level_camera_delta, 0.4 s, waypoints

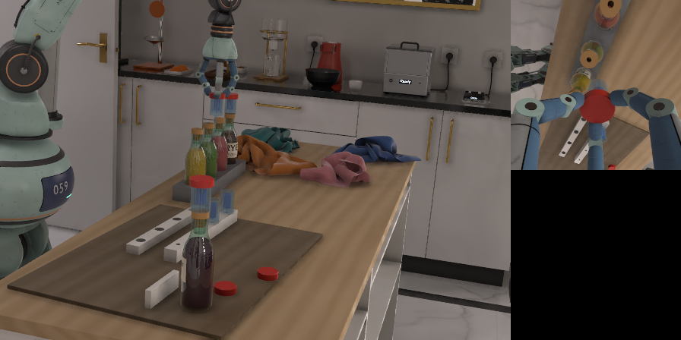R -84 321 2050, -3 100 -1, 91 2 -41, 35, tips 0 -24 145, 23 13 145, -23 13 145. Base. Camera 604, 2 25 97, 100 -6 0

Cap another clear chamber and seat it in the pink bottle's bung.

R503491593501500499485t500528484i464479475m536480474
